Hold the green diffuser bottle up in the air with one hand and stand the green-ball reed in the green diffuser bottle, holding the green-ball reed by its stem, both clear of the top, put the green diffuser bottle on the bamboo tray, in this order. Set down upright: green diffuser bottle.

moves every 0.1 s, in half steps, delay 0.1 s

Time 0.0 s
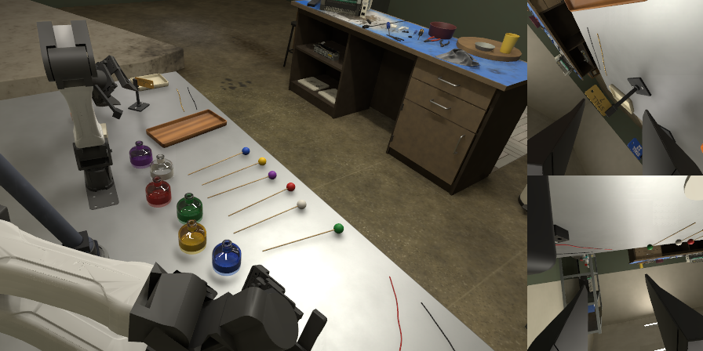C537 R518635331565547560428513568075 L399640530533550580421561494075

hold
R503498510501500504500 L511498495501502502500
R506494523505500511495 L528494488502504506500
R514484542508500514500 L551490475503510510500
R524476562510500520497 L577488462502514514500
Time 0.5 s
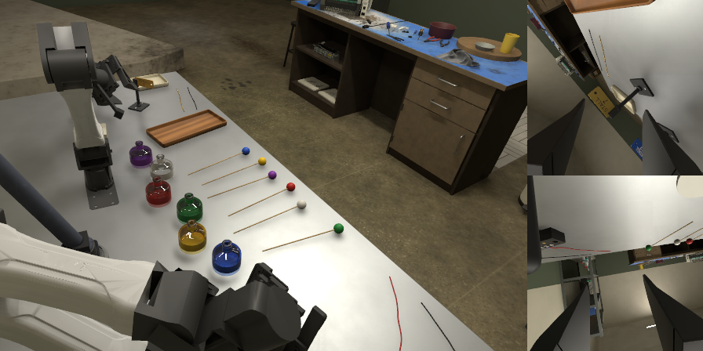C537 R518636334562549561427507568070 L402639530533550580419559497075

R535474580508500521500 L597492446501520518500
R545476593504500522500 L616496430500526523500
R551484600500502521500 L622502416499530525500
R550492606497506519495 L622506410499534527500
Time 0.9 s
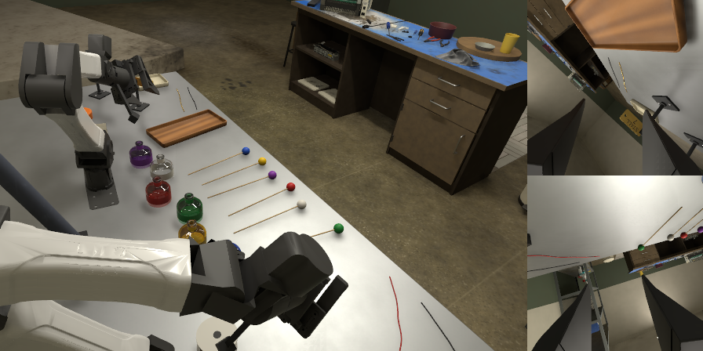C537 R525633351553557563428492568067 L424635519540553575413547513075

R549498609494508516500 L612510404499536527500
R545504610490510517500 L604510398499536525500
R543510610487514520500 L594504389500536523500
R538516612483516521495 L588494382503538520500
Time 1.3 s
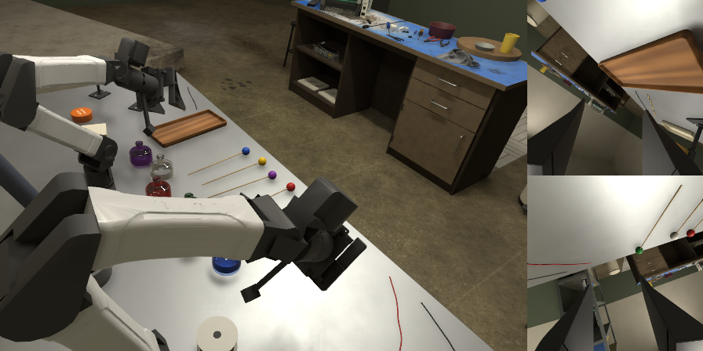C537 R533633368550565557432489573062 L442637503547559566412534532075

R529524610480518524500 L576482377507540517500
R522532608476520525500 L564476372508540514500
R517538607472524526500 L551476363510540512500
R514544604468524528495 L544478359511540509500
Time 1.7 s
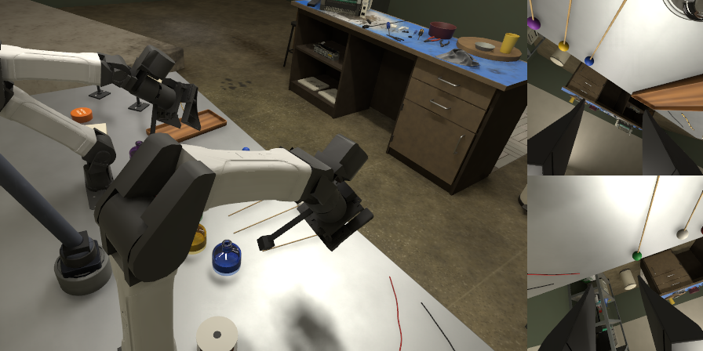C537 R539638391546580540445490583057 L457635476557563552422522559075

R508548595470522527500 L532484356511540509500
R504550582473520524500 L520488355510540507500
R497546565476518519500 L507496355510540507500
R494540547481514514500 L497506355513538509500
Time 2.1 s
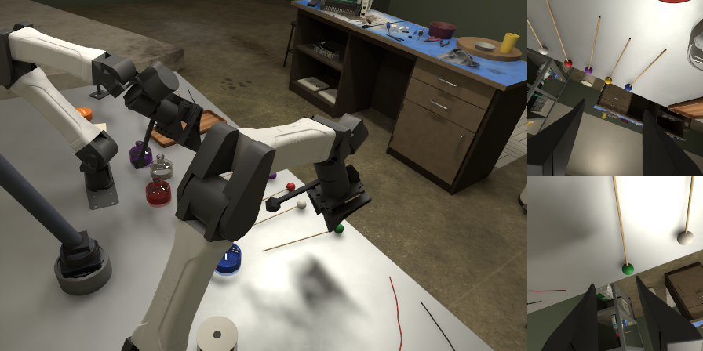C537 R541645407537590521458496591052 L462634448567564538441514579075

R494530529486508510500 L490518368513534511500
R496520514493504504497 L489528385513530511500
L489532410511522509500
L490530436510516507500
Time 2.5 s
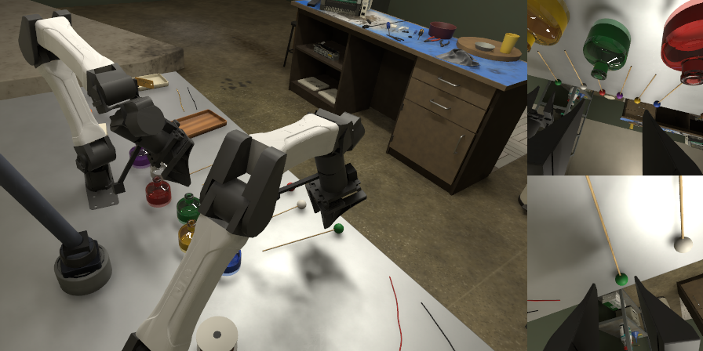C537 R541647410535592516461499592049 L460638428569566530456505590075

L496520462507508504500
L499506482
hold
hold
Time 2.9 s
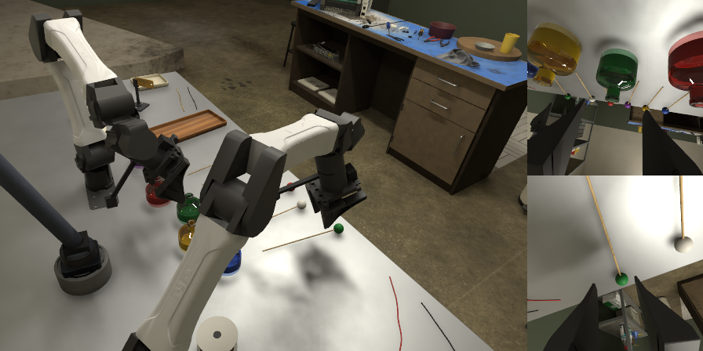C537 R541648410535592515461499592049 L459642422568567529461500592075

R501514502497500503494 L506498500501500498500
R509526504497496505500 L517512508507498494500
R519540507496492509494 L530530517510498491500
R524554510495490512500 L528554519515498487500
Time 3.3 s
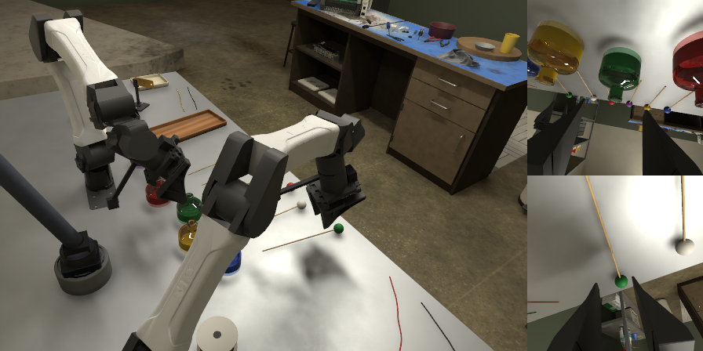C537 R541650411533593515460499592038 L461643422570566529461500592075

R527562509494492510494 L521566517517500485500
R525558508 L513560511515500487500
R521548507499498502493 L508546508
R513542503499498502500 L507532509505498496500
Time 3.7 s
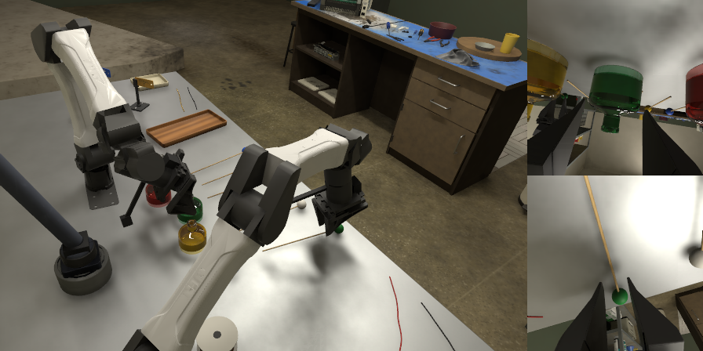C537 R546660413528595514456500590025 L465654423575557534461497592075

R505540496499498504500 L504524513
R501532496 L501516512504498499500
R498526494497500503500 L501510512
hold
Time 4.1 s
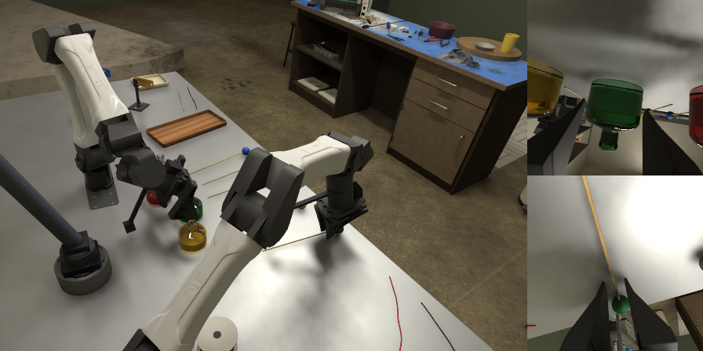C537 R546662413528595515456499590025 L466657424575557535460497592075

R500522492497500503476 L500504508504498501481
hold
hold
hold
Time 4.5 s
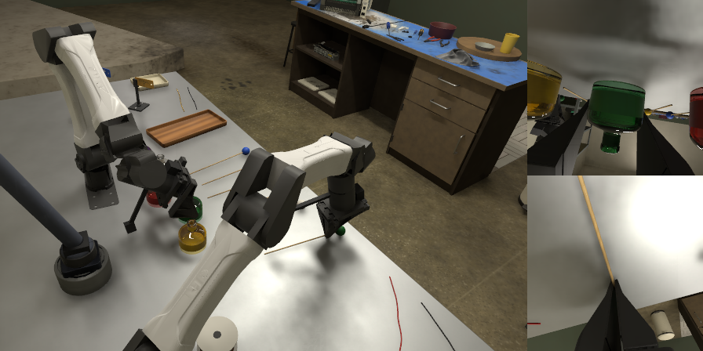C537 R547662412528595514456500590002 L466657424575556535460497591061

hold
L500504506504498501492
hold
hold
hold
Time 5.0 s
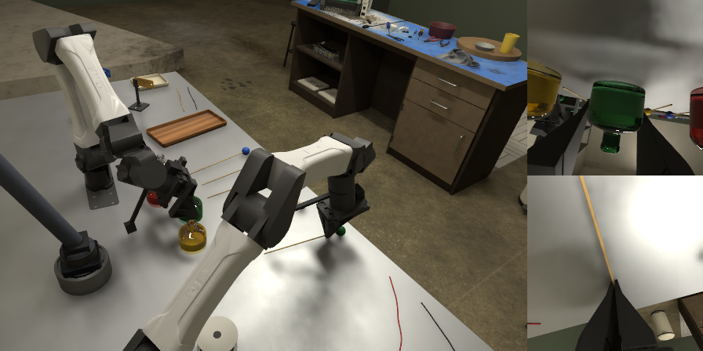C537 R547662412528595513456500590002 L466657424575556535459497591061

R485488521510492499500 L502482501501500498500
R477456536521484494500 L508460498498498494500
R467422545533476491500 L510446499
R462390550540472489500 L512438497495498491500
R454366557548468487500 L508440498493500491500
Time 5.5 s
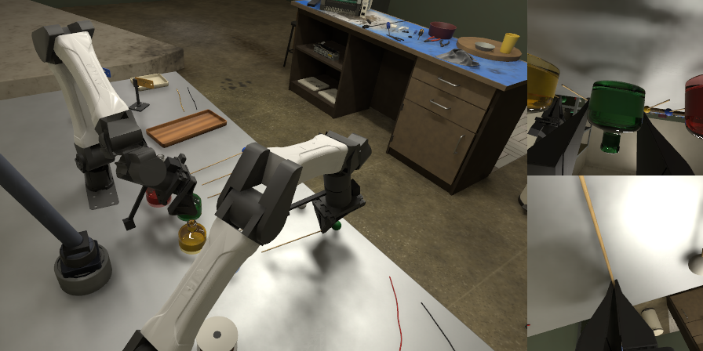C537 R544659415527593523449494586002 L465654425574557536459495591061

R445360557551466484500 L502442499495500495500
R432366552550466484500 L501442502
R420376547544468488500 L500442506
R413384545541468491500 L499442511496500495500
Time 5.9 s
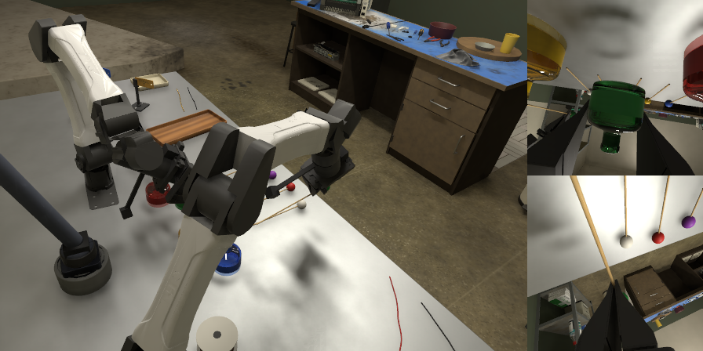C537 R534636425527579555432475569002 L465646426575557535460497591061

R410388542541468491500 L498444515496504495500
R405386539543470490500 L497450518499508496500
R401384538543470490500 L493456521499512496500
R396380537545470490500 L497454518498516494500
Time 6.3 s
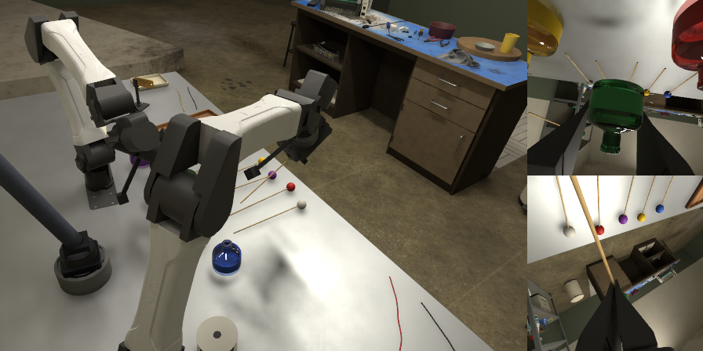C537 R519617434519561577420464548002 L463639429575557533462497592061

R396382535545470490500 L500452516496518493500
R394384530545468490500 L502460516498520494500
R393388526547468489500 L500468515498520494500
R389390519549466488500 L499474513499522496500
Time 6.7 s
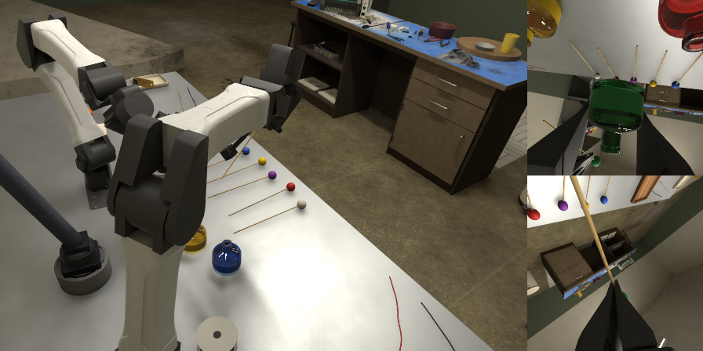C537 R501597441506537593410461521002 L462631432579556524473498596061

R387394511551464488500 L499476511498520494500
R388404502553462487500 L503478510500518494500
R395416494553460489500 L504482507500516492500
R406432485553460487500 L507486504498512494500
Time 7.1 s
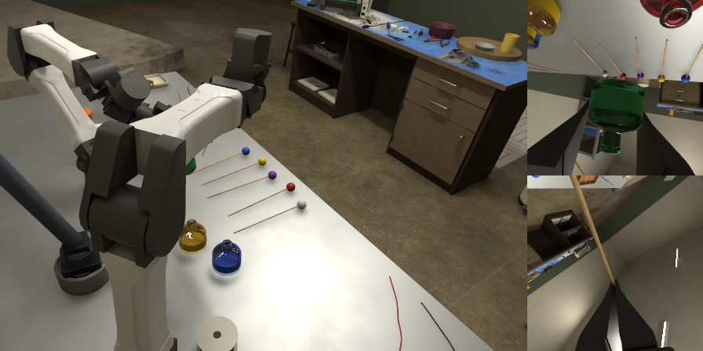C537 R480578444484504599406468486002 L461628435582556513487497599061

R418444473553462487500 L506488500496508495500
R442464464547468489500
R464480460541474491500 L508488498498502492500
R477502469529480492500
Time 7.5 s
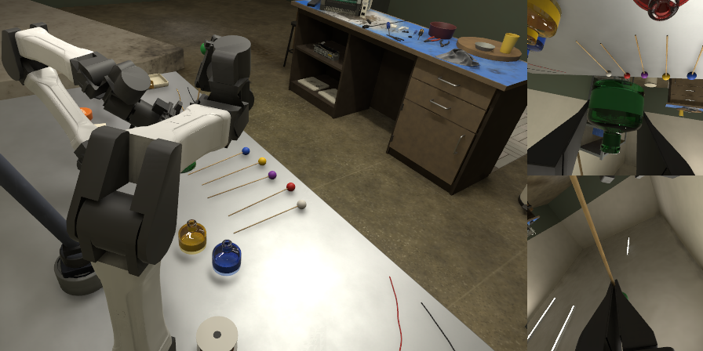C537 R468570441463477590411483459002 L461628435583556509491497600061

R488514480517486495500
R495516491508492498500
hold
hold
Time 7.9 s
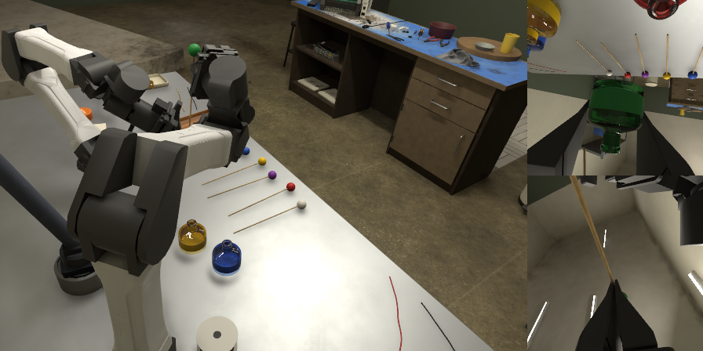C537 R465570437455468583414492450002 L461628435583555509492497600061

R505520505
R504518505
R489506513501496504500
R477494521505494505500
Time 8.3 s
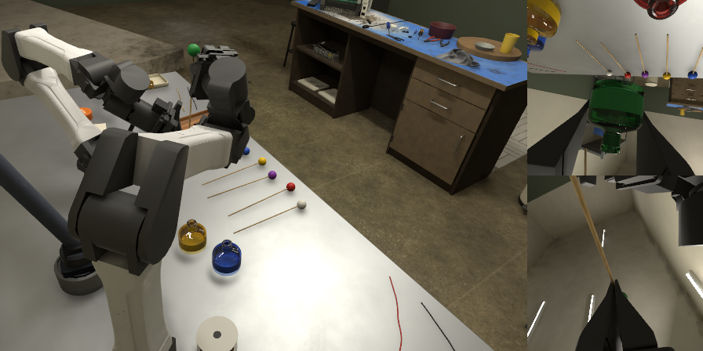C537 R465570437455468583414492450002 L461628435583555509492497600061

R472492526510494506500
R469490523512492507500
R474500511510490506500
R482510503505490505500
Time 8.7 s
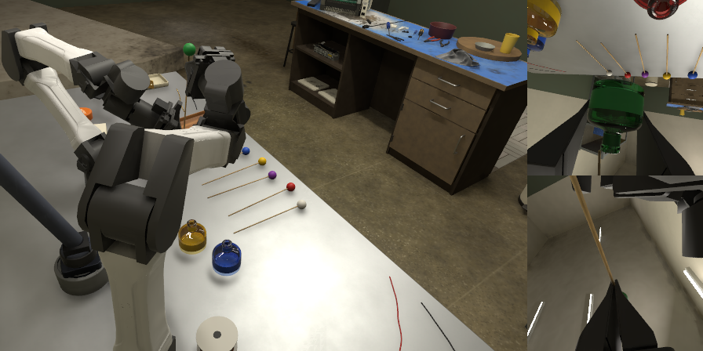C537 R460571441452463579417491446002 L461628435583555509492497600061

R490510501
R492512500
hold
hold
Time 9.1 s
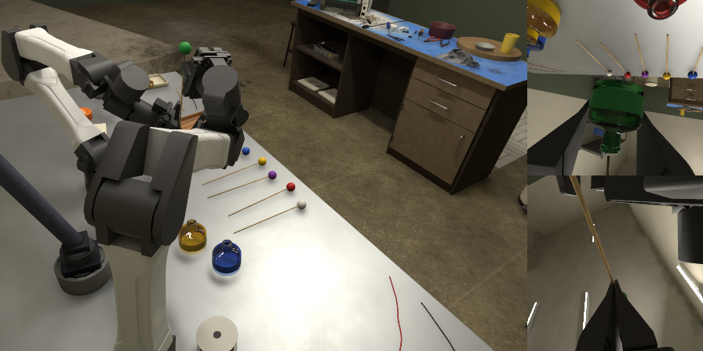C537 R459570441450460577418493443002 L461628435583555509492497600061

R498520507498500501500
R498524509498502501500
R498530509
R497536505
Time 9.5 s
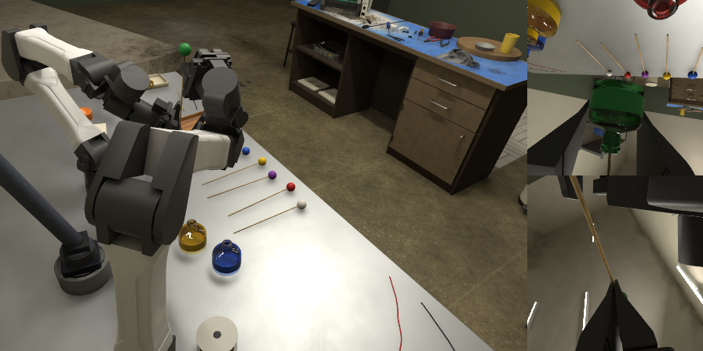C537 R459572441451460577418493443002 L461628435583555509492497600061

R496548501
R496558499
R495566497
R495566495
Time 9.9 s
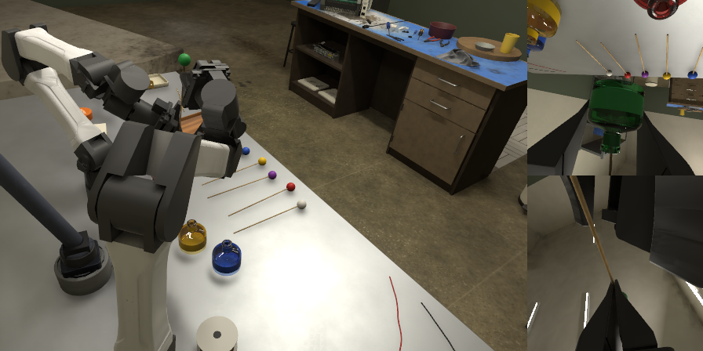C537 R458579441450460577418492443002 L461628435583555509492497600061

R495556495
R495544497
R498528499
hold
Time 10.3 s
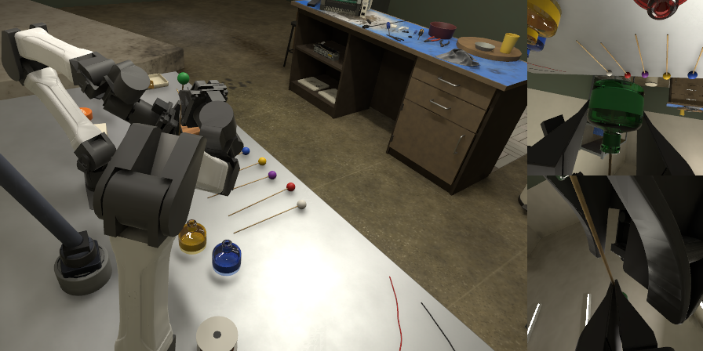C537 R457587439451460577418492443002 L461628435583555509492497600061

hold
hold
R499514502500502500513
hold
hold
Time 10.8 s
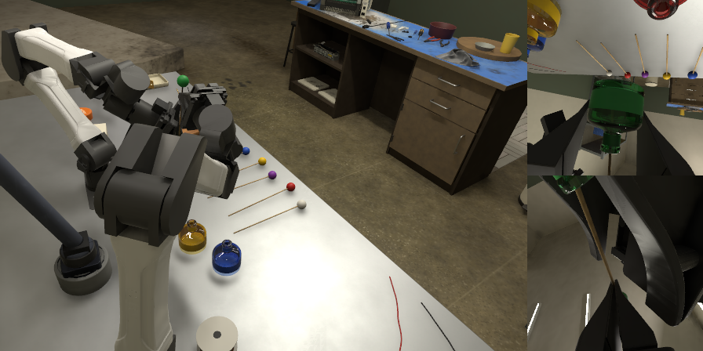C537 R457587439451460577418492443004 L461628435583555509492497600061

hold
R504512499496500499500
R513512486491500496500
R529512463483500490505
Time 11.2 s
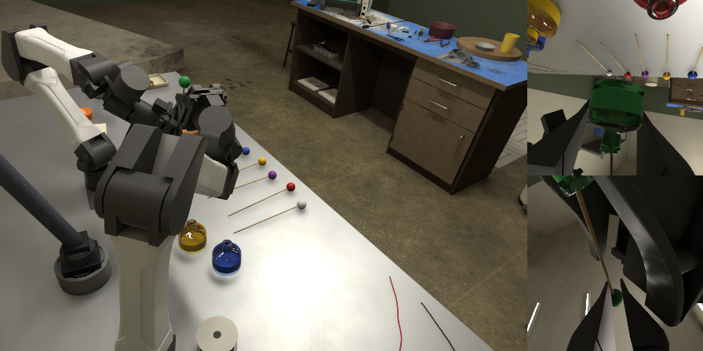C537 R457588439451461577418492444015 L461628435583555509492497600061

R560504431472502483500
R571492420471502479503
R563486426476500482500
R535494449484498488500
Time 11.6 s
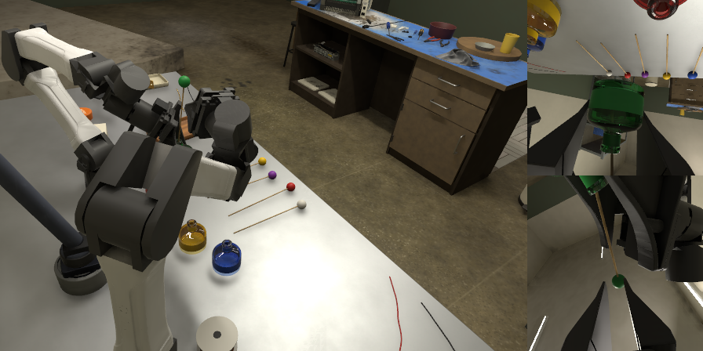C537 R466589430449477583417491446023 L461628435583555509492497600061

R520496474
hold
hold
hold
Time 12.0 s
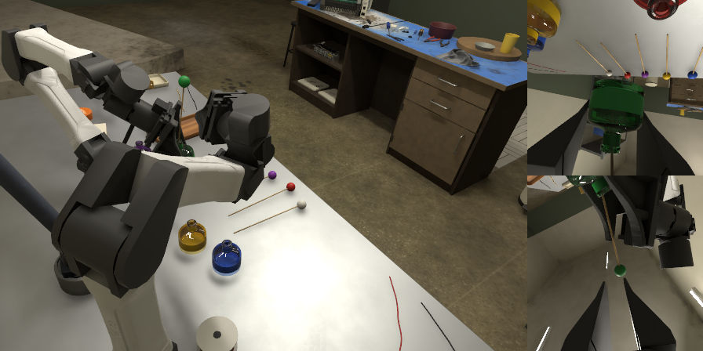C537 R471591424447486584417489446023 L461628435583555509492497600061

L510488522498498494500
L513486553498494494500
L511484599498486492500
L506484631498482492500
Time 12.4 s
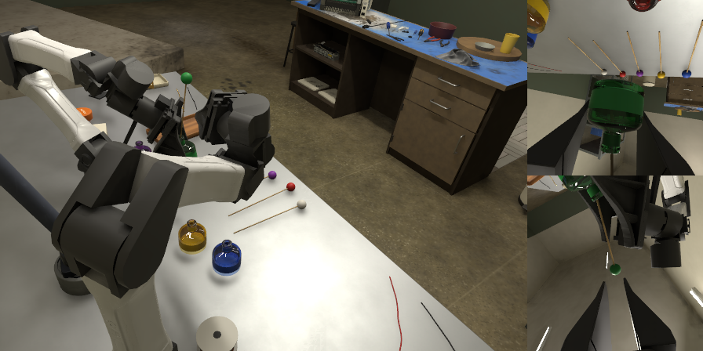C537 R471591424447486584417489446023 L461628441582556511489497599061

L492490652500480494500
L483494656501478498500
L478494658503478495500
L476490658504478493500
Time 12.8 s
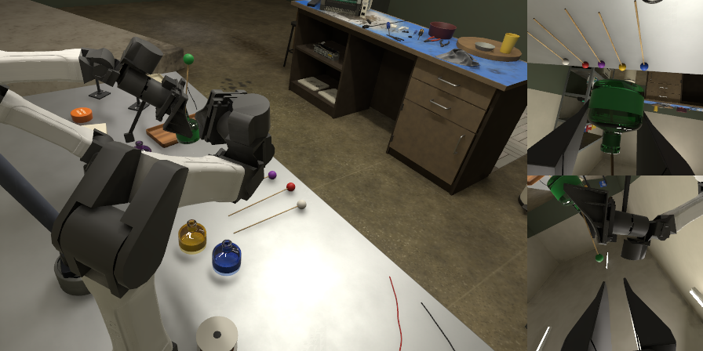C537 R471591424447486584417489446023 L458628469579558523474497597061

L472494659506478492500
L467502663506476492500
L462514662509476493500
L462528654509478495500
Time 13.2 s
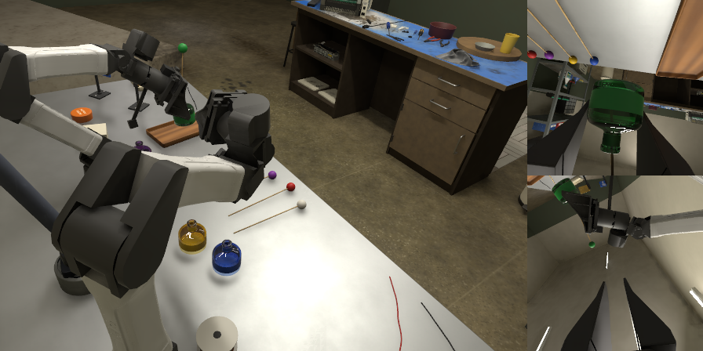C537 R471591424447486584417489446023 L450633497574558535458498591061

L462554639507480496500
L462580623505482496500
L470588585
L479584550
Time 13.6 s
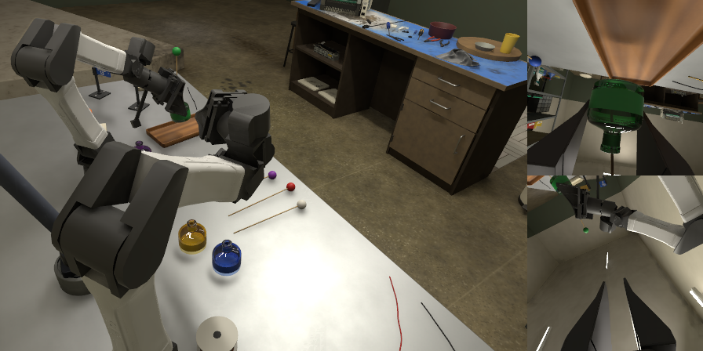C537 R471591424447486584417489446023 L442645521568557545446497584061

L490564524501500498500
L497546513
L502528506
L501518504
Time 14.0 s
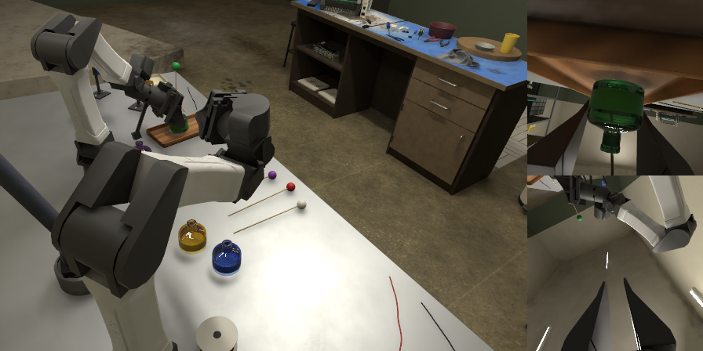C537 R471591424447486584417489446023 L440657525568556547445497584061

hold
L496522493
hold
hold
L495522489494500502514
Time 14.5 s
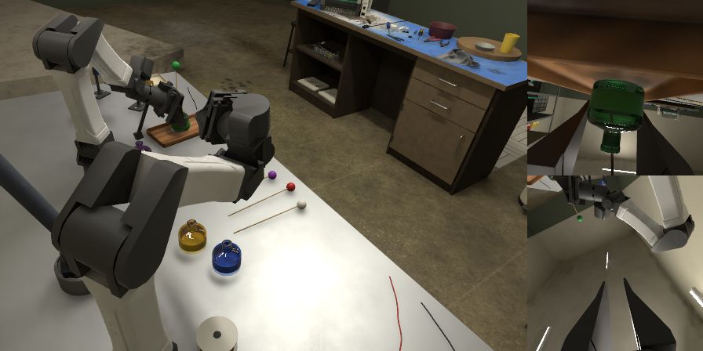C537 R471591424447486584417489446023 L441656526569554548446495584061

hold
hold
hold
L494510493
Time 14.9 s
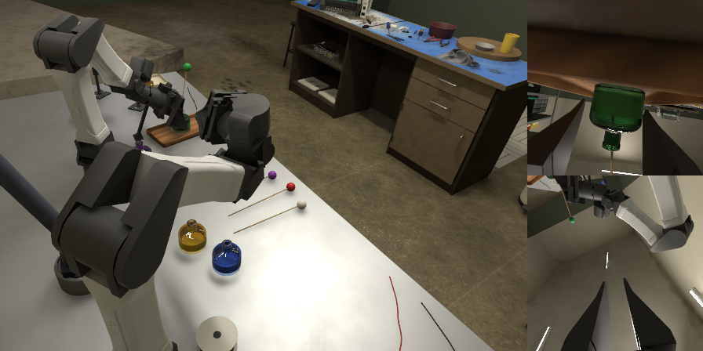C537 R471590424447486584417489446023 L441658526569555547446496584075

L484496486495500504500
L469474478493500506500
L452434470495502505500
L444396470500502506500
